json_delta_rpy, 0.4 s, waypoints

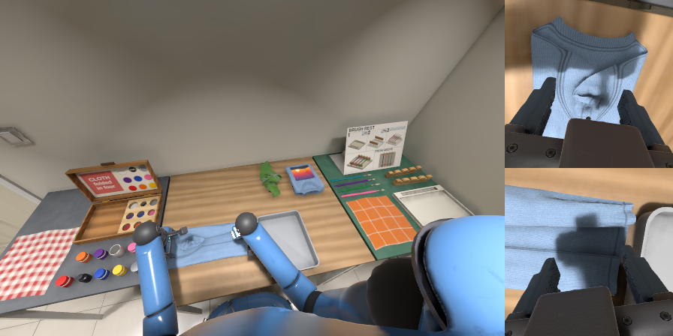R 415 -32 85, 28 3 -96, 26 -96 5, 78. L 414 281 78, 16 -1 -99, 99 -2 16, 78. Base. Camera 108 -14 845, 67 -12 -74, -18 -98 0

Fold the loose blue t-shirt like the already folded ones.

{"right": {"position": {"x": 1.8, "y": 4.4, "z": -9.0}, "rotation": {"roll": -2.2, "pitch": 4.3, "yaw": 17.5}, "grip": 0.86}, "left": {"position": {"x": 3.9, "y": 5.6, "z": -7.0}, "rotation": {"roll": 0.0, "pitch": 2.5, "yaw": 0.0}, "grip": 0.86}}
